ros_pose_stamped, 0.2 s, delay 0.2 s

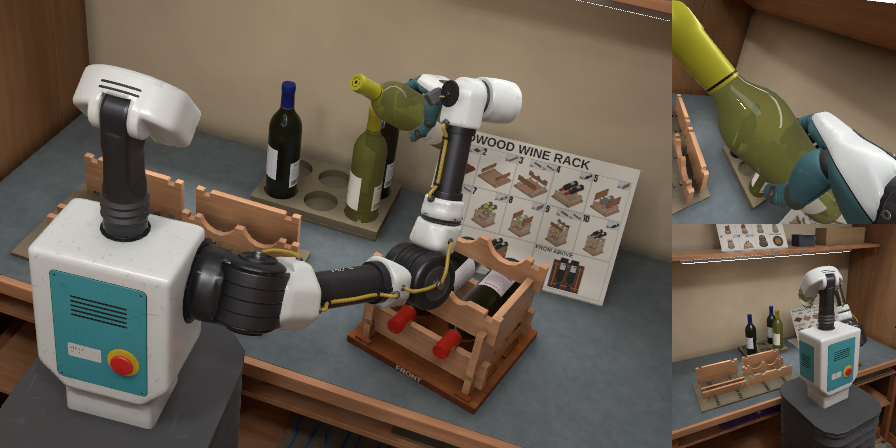R 560 -324 417, 19 42 -89, 78 49 39, 60, tips 15 8 124, 21 82 125, 4 85 125, -13 88 122, -28 86 109. Base. Camera -894 -443 1262, 78 12 -61, 23 -97 10
pose: {position: {x: 0.5597, y: -0.3239, z: 0.4165}, orientation: {x: -0.447, y: -0.863, z: -0.236, w: 0.015}}
gripper: {position: 0.0601}
thumb: {thumb_x: 0.0150, thumb_y: 0.0080, thumb_z: 0.1238}
index: {index_x: 0.0209, index_y: 0.0817, index_z: 0.1248}
middle: {middle_x: 0.0040, middle_y: 0.0845, middle_z: 0.1251}
ring: {ring_x: -0.0129, ring_y: 0.0877, ring_z: 0.1216}
little: {little_x: -0.0277, little_y: 0.0865, little_z: 0.1090}
base: {forward: 0.0000, left: 0.0000, turn_left: 0.000}

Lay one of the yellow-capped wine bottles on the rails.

pose: {position: {x: 0.5592, y: -0.3235, z: 0.4203}, orientation: {x: -0.446, y: -0.864, z: -0.234, w: 0.012}}
gripper: {position: 0.0449}
thumb: {thumb_x: 0.0152, thumb_y: 0.0474, thumb_z: 0.1163}
index: {index_x: 0.0201, index_y: 0.0628, index_z: 0.1222}
middle: {middle_x: 0.0042, middle_y: 0.0757, middle_z: 0.1232}
ring: {ring_x: -0.0127, ring_y: 0.0817, ring_z: 0.1212}
little: {little_x: -0.0261, little_y: 0.0819, little_z: 0.1098}
base: {forward: -0.0032, left: -0.0070, turn_left: -0.116}
